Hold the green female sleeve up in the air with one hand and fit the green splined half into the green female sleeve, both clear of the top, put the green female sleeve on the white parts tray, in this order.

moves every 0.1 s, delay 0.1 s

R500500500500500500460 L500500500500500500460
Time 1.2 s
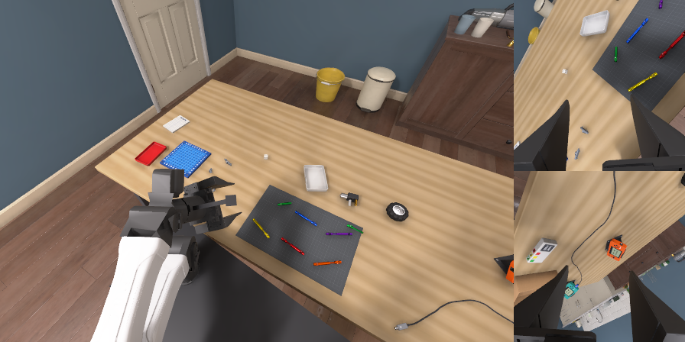C551 R624638241560563549482451585075 L484631335549565558525553419075

R501497503498496500460 L501499500501503503460
R502492509496491499460 L503497499503509506460
R503484517493483498500 L505495499506516511476
R504480524490476497500 L507492500508522515500
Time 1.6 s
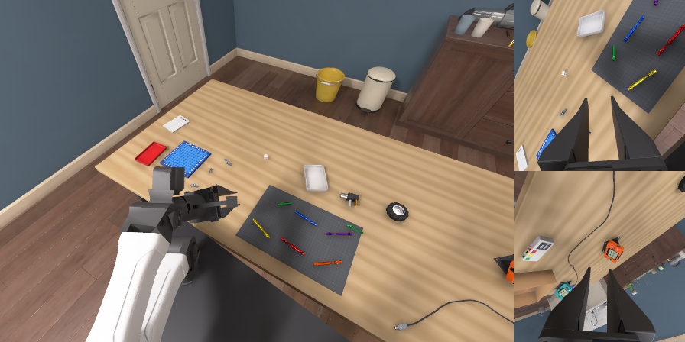C551 R624636243557565551476454585021 L485630335549567555516556418021

R506478530488472496500 L509492501510526518500
R506482534488470497500 L509493502511528518500
R505484538488469497500 L509496503511530518500
R504488540488469496500 L508497506511530518500
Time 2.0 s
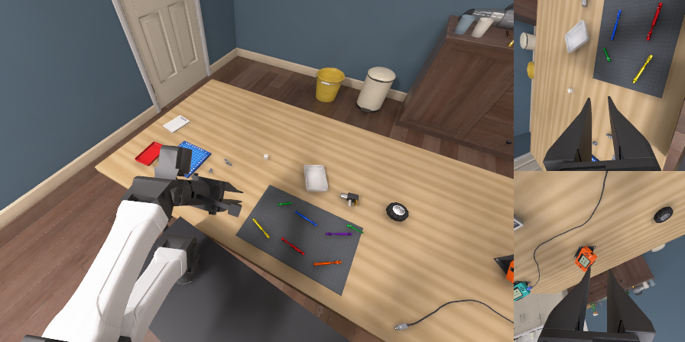C551 R627629255541570558444469577021 L488628335551572547477564427021

R502491544489468495500 L508499508511530518500
R501495546489468495500 L509501509511530517500
R498498548490468495500 L510503511511531516500
R495502551490468495500 L510505513511531515500
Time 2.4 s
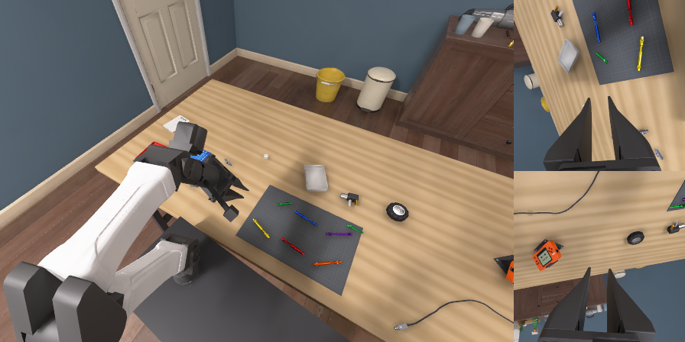C551 R628625272522577560416483551021 L491628338550578538438563453021

R491507554491467494500 L511506514511531515500
R487512556491467494500 L512508515512531514500
R482516555492468494500 L514510517512532514500
R478519553492469494500 L515513518511532514500
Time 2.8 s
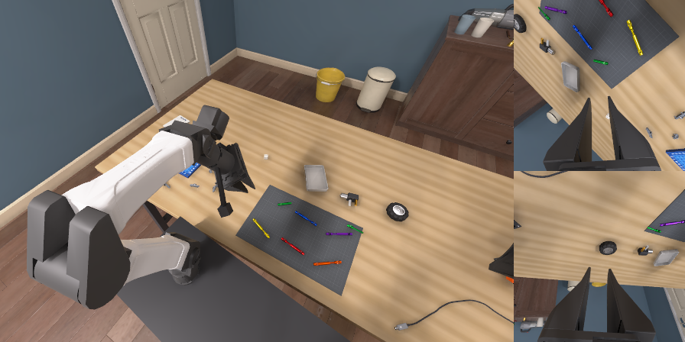C551 R625628292503582557401495514021 L495631343549582529416553491021

R474521551493470494500 L517515519511532513500
R472523548494471495500 L518517519511532512500
R469526545494472495500 L520519518511532512500
R467528542495473495500 L522521518511533512500
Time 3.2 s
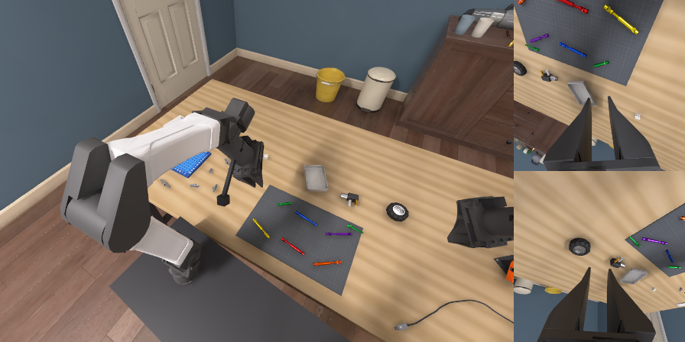C551 R614639305489586549403502475021 L499640343545586522413537533021

R464530540495474495500 L524524518511533512500
R462531536496475495500 L525527517510533511500
R460534534496475496500 L527531516510534511500
R459536529496476496500 L528534514510534510500
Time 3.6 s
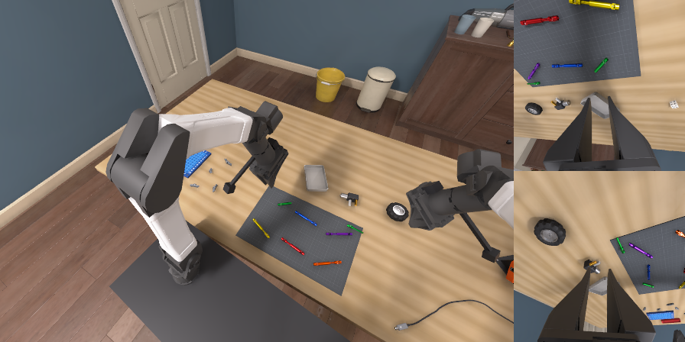C551 R603647327480590540417507445021 L511647357540590515433518572021

R459539526496477496500 L530538512510534510500
R458541521497478496500 L530541510509532509500
R462541517497480497500 L526540508507528508500
R468539512498483497500 L520538504506523507500
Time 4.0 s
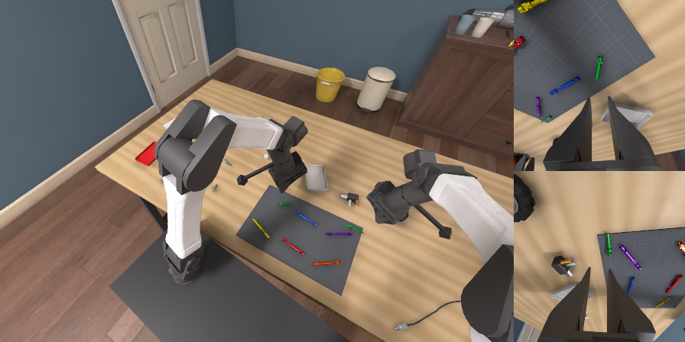C551 R587661337474592530437508423021 L522661361535593511468501595021

R478532508499489498500 L513532502504516505500
R487525504499493499500 L507525500502509503500
R494516502 L503515501501504501500
R497510500
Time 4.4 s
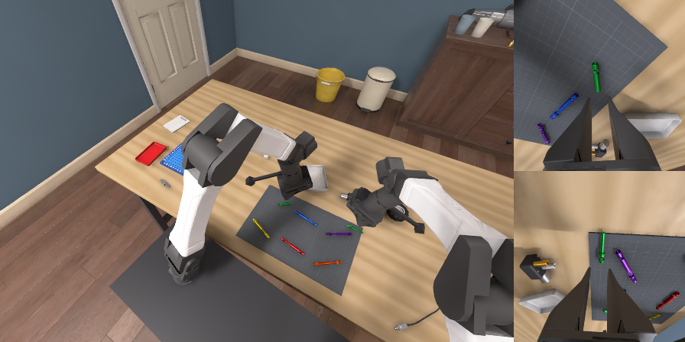C551 R580672339472593525448508415021 L526672362531595508486496599021

hold
hold
R499505499500499499500 L499505498
R494511501502498498500 L499512497501501501500
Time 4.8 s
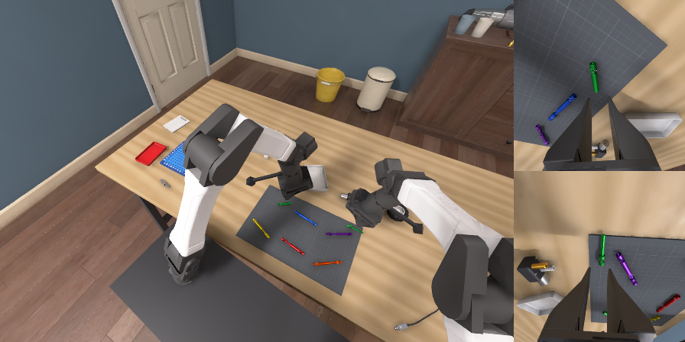C551 R579672340472593525449508415021 L526672362532594509486495599021

R490517502503496498500 L498519496503501500500
R489518503504496498500 L497522495
R493515504504497498500 L498520496502500500500
R497512503 L500515498
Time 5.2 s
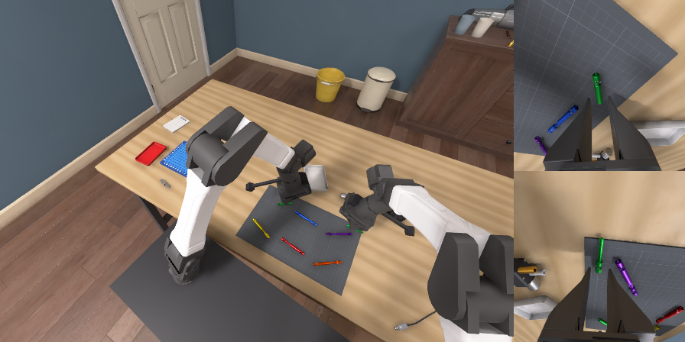C551 R576678340474592527452512413021 L526679361532594511487493599021

R499510501 L500512499
R499509500 L499510499
R499509498 L499508499
L499506498
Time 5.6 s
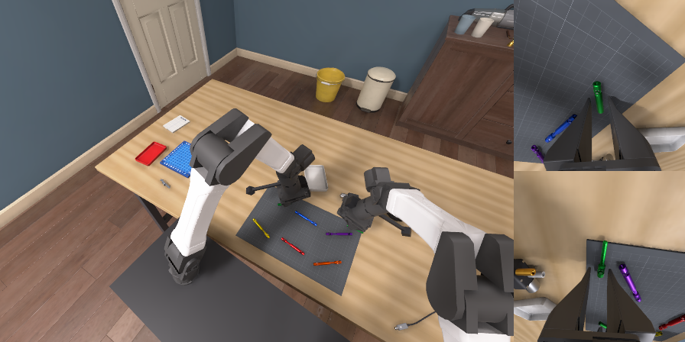C551 R576681341474592530453515413021 L526682361533594512487492599021

hold
hold
R499508498
R499509498
R500508498
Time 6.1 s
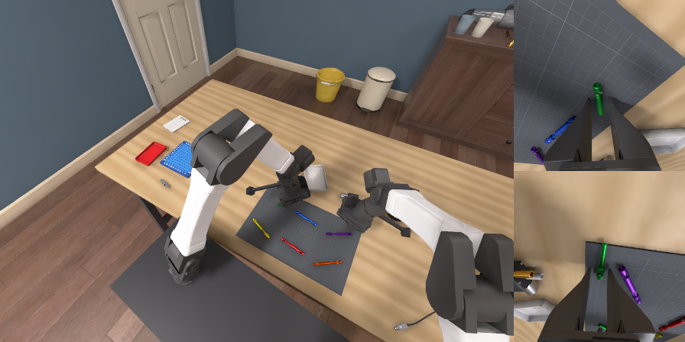C551 R576681341474592529453514413021 L526682361533594512487492599021

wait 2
R499507498499499499479 L498503499500500500479
R499507498
L499504498500501501500
hold
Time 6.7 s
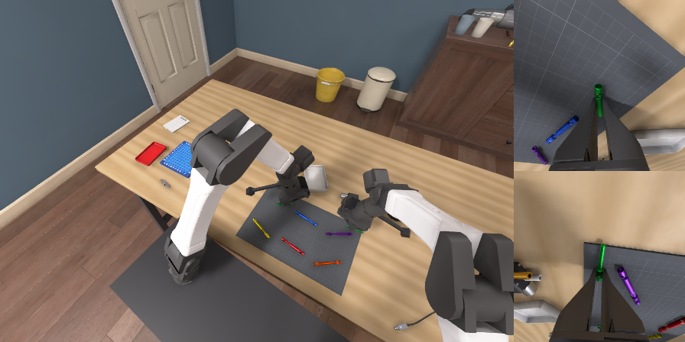C551 R576682341474592529453514413008 L526682361533594512487492599008

L498503500
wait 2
R499500500500501500500 L499496500500499500500
R498492502499503501500 L501488498499496499500
R493481506499511503500 L504479493498490495500
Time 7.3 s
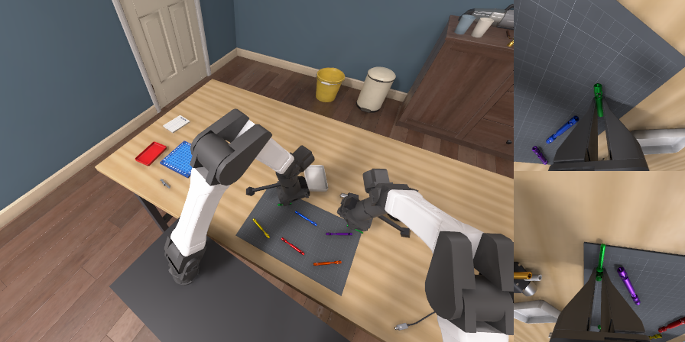C551 R576681341474592529453514413007 L526682361533594512486492599008

R487471513500519506500 L507473491497482490500
R481470517500526510500 L510473486495477486500
R478471518499530512500 L512478482492474484500
R475475519499532514500 L511483480490474483500
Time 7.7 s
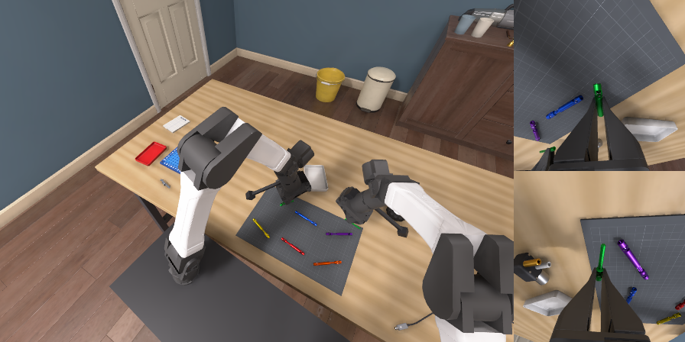C551 R572674344474591533434508425007 L528674357540591515467499594008

R473480519499532515500 L511485480489474483500
R471485517497531517500 L512486480488475482500
R470486518497531518500 L513485480487475481500
R469487518497530518500 L513484480486477481500
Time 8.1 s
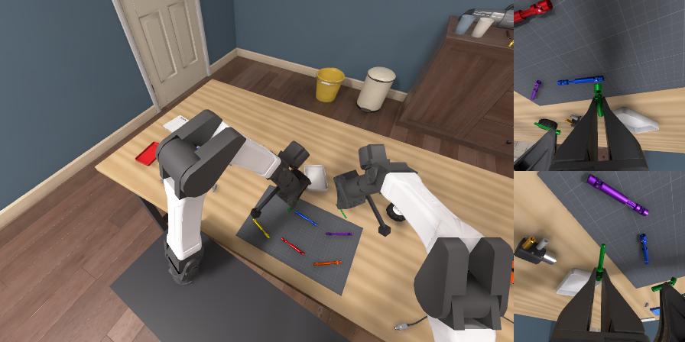C551 R562664351472586544409492459007 L532669350553583519439522576008

R468485518497529519500 L513484481485478481500
R469486518498526518500 L512484483485480482500
R472487517498523517500 L510486485486483484500
R477491513498518513500 L508488488489488487500
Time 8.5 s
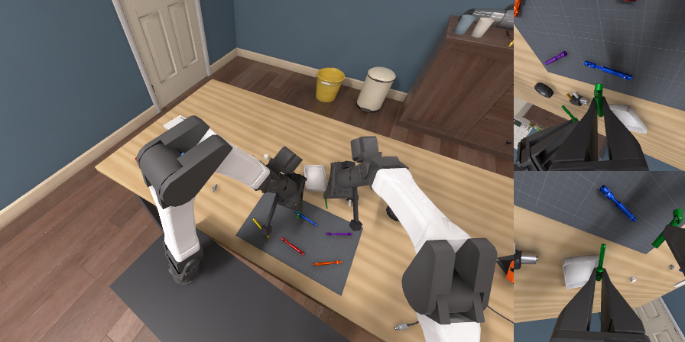C551 R551659358470581551405468496007 L536663343565573522428550549008

R483493510499513510500 L507490491492491490500
R488497506500507506500 L506493495495495494500
R493500503500504503500 L505495497497498496500
R496502501
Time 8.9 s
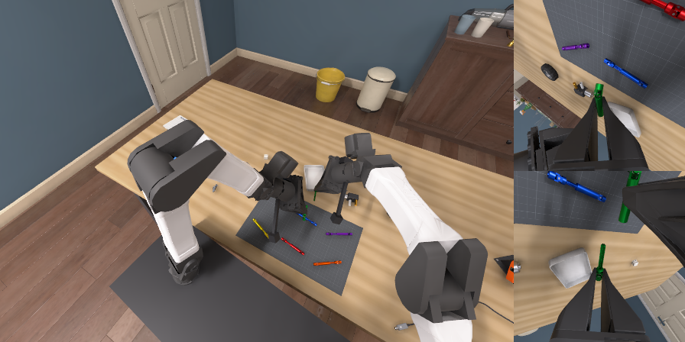C551 R544655362469577556412455513007 L539660340571567523430564532008

hold
hold
hold
R492502495500499502500
R486502491501499503500
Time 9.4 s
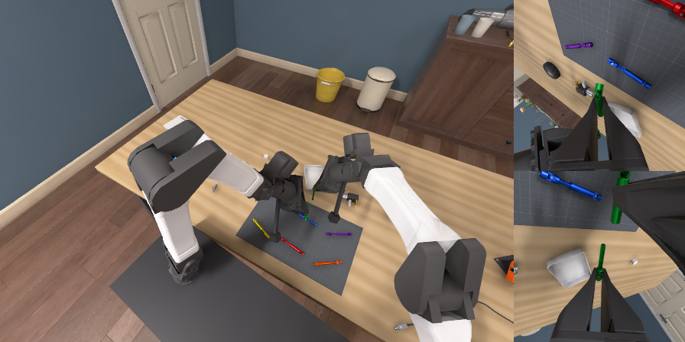C551 R543655362469577556412454514007 L539660340572566523431565531008

R487502489501499503500
R491499491
R496495495
R497494496
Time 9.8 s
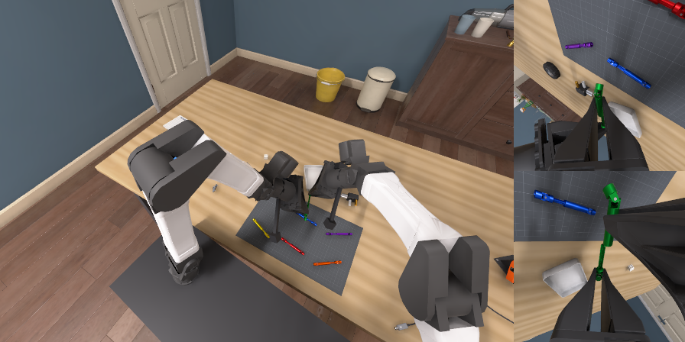C551 R539658358467576556413452514007 L539660340572566523431565531008

R496494495
R496496493
R496498493
hold
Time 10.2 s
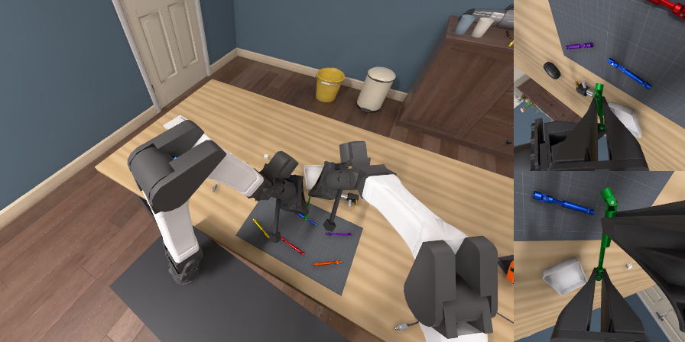C551 R539656358467575558413452513007 L539660340572566523431565531008

hold
R495501494
R494502494497499500500
R494502494
R494503494496499501500
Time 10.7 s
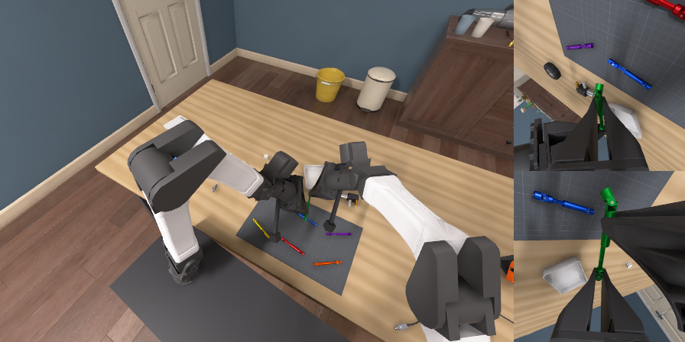C551 R539656357467575558413452513007 L539660340572566522431565531008

hold
hold
hold
hold
R494505490496498501500 L502496507503498498500
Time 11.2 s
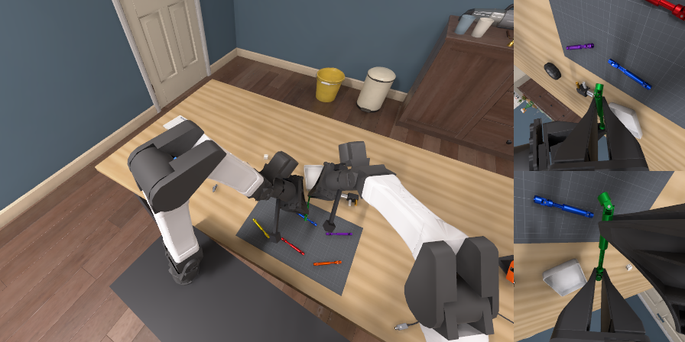C551 R539657357467576556413452514007 L539660340572566522431565531008

R492508483493497502500 L504492513505497497500
R491512476491497503500 L507488516506496496500
R488515468489496504500 L509485520508495495500
R486518459485495501500 L511481525510494493500
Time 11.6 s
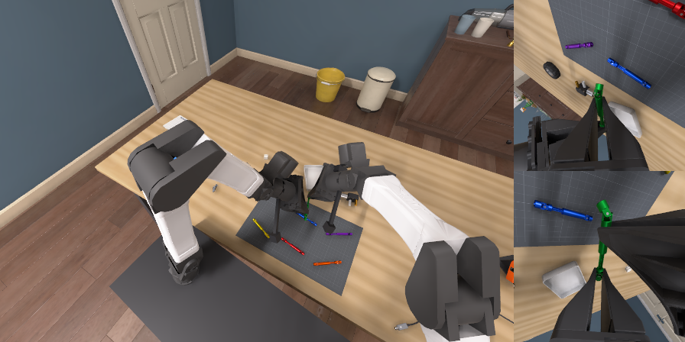C551 R538657355465576556414451513007 L539659341572566524430565531008

R484522452481495499500 L512477530512493492500
R483524450480494501500 L513474534513492491500
R482525449480493505500 L514471537514491491500
R482525451479493505500 L514471537515491491500
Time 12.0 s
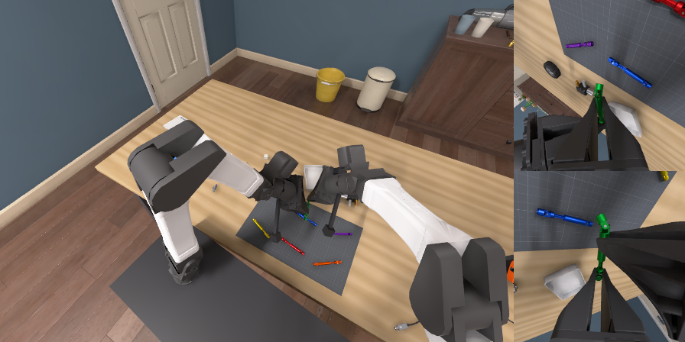C551 R537657353466576555413452513007 L539659341572565525430565531008

R483525452479494502500 L514472536514492491500
R487519463484495501500 L512477529511493492500
R491514474489497500500 L510484520508496494500
R495509484493498500500 L507490511505498496500
R498504492497499499500 L504495503502500498500
R499503494 L503497503501500499500
R498503494497500500500 L502497504
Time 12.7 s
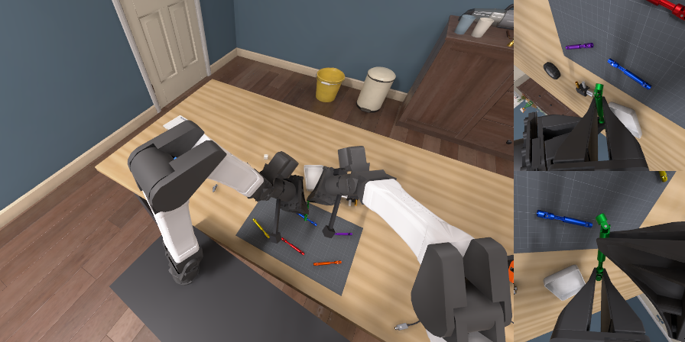C551 R537657353466576556414451513007 L539660340572566523431565531008

R498502495498500500500
R498502495
hold
R498502495498499500520
hold
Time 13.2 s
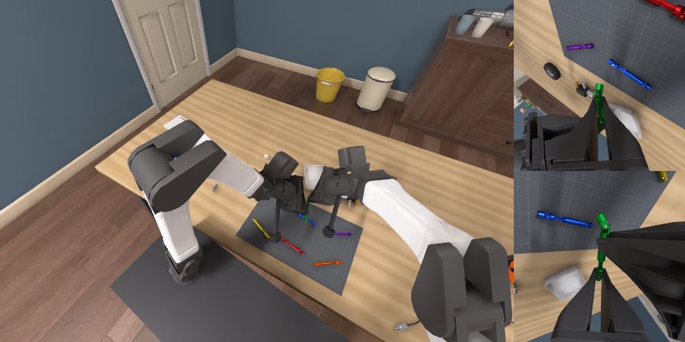C551 R538657353466576556414452514007 L539660340572566523430565531008

hold
hold
hold
hold
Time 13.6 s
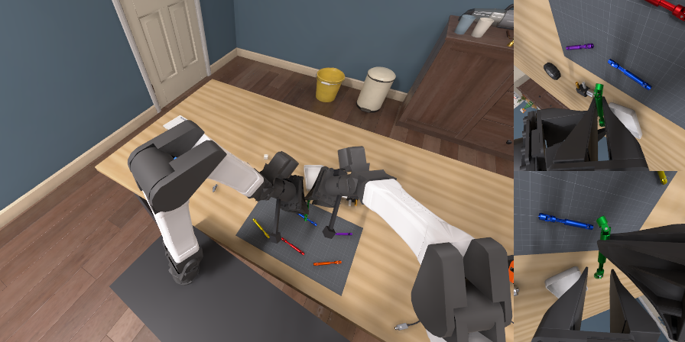C551 R538658352466577555414452514027 L539660340572566523431565531008

R498499497
R503492494
R509483490499500500500 L503497505
R516473483499501500500 L508497514501498501500
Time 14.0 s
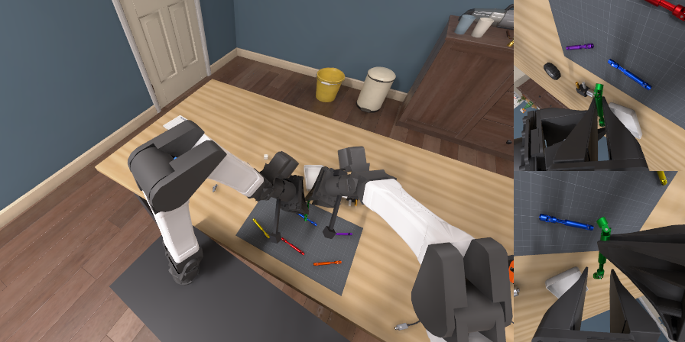C551 R538657352466577554414452515027 L539660340572566523431565531008

R525468479499502500500 L515496524501496504500
R533471473498504499500 L522496536500494508500
R534479469497505499500 L526498543500493511500
R530489466496505499500 L527500549499492514500
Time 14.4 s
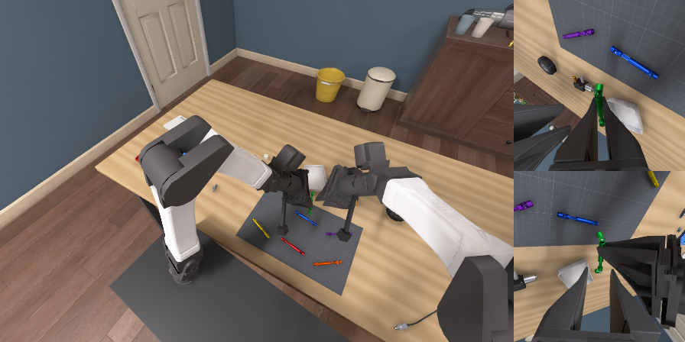C551 R548646343469578554414453519027 L545658349566570526425560528008

R525496468496504499500 L525503551499492515500
R518499475497503500500 L521506552498491517500
R513499483498502500500 L518511551498491518500
R507499491 L513515548498491519500
